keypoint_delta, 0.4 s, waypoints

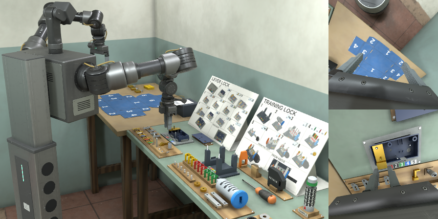R 18 750 1999, 0 100 0, 41 0 -91, 25. L -380 521 2410, 0 100 0, -77 0 64, 110. Base. Camera 1609, 0 31 95, 100 0 0

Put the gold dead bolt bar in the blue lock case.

R500509500505499490496500511 L499500500 B500500500
